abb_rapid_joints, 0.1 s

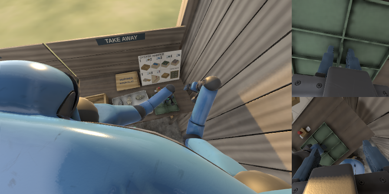R joints -7 16 117 3 -110 8, 552 -149 276, 36 10 -93, 2 -100 -9, 94. L joints -26 23 62 0 -85 59, 522 2 29, 0 -1 -100, 55 -84 0, 30. Torso joints 772. Base. Camera 89 24 878, 43 17 -89, 38 -93 0
T_ROB_R: MoveAbsJ [-6.7,15.6,116.7,3.2,-110.3,8.3], vmax, fine, tool0;
T_ROB_R: g_MoveTo 94.0;
T_ROB_L: MoveAbsJ [-25.7,23.3,61.6,0.3,-84.8,58.9], vmax, fine, tool0;
T_ROB_L: g_MoveTo 29.6;
Set_torso [772.0];
Set_base [0.0,0.0,0.0];

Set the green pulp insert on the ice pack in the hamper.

T_ROB_L: MoveAbsJ [-25.7,23.3,61.7,0.3,-84.8,58.9], vmax, fine, tool0;
T_ROB_L: g_MoveTo 25.6;
